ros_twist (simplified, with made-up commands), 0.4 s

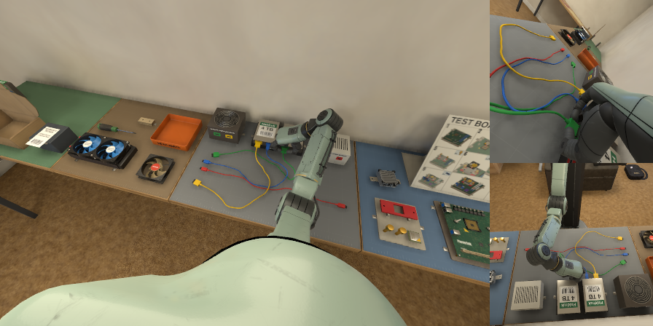R 704 93 39, 19 4 -98, -13 99 1, 8, tips 25 36 129, 25 73 131, 8 54 75, -13 52 68. Base. Head 23 54. Camera 95 28 743, 55 23 -80, 39 -92 0

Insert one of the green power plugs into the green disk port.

twist: {linear: {x: 0.001, y: -0.004, z: -0.004}, angular: {x: -0.09, y: -0.11, z: 0.28}}
gripper: {position: 0.000}
thumb: {thumb_x: 0.005, thumb_y: 0.000, thumb_z: 0.000}
index: {index_x: 0.000, index_y: 0.000, index_z: 0.000}
middle: {middle_x: 0.000, middle_y: 0.000, middle_z: 0.000}
ring: {ring_x: 0.000, ring_y: 0.000, ring_z: 0.000}
cmd_vel: {linear: {x: 0.000, y: 0.000}, angular: {z: 0.000}}
head: {pan: 0.00, tilt: 0.00}
